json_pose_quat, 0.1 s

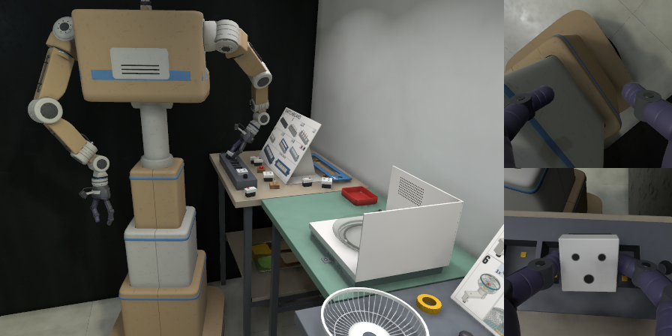R 328 -290 918, -22 60 -77, 96 28 -5, 38, tips 0 -26 146, 0 29 147. L -55 224 757, -18 -2 -98, 53 84 -11, 58, tips 0 38 146, 0 -37 147. Base. Camera -1364 -357 1454, 94 -2 -34, -1 -100 1
{"right": {"position": [0.328, -0.290, 0.918], "rotation": [0.288, -0.572, -0.745, -0.184], "gripper": 0.038, "thumb": [0.000, -0.026, 0.146], "index": [0.000, 0.029, 0.147]}, "left": {"position": [-0.055, 0.224, 0.757], "rotation": [0.082, -0.280, -0.956, 0.035], "gripper": 0.058, "thumb": [0.000, 0.038, 0.146], "index": [0.000, -0.037, 0.147]}, "base": [0.000, 0.000, 0.000]}

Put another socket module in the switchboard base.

{"right": {"position": [0.327, -0.292, 0.919], "rotation": [0.290, -0.571, -0.745, -0.183], "gripper": 0.025, "thumb": [0.000, -0.027, 0.146], "index": [0.000, 0.030, 0.147]}, "left": {"position": [-0.056, 0.224, 0.757], "gripper": 0.059, "index": [0.000, -0.038, 0.147]}}
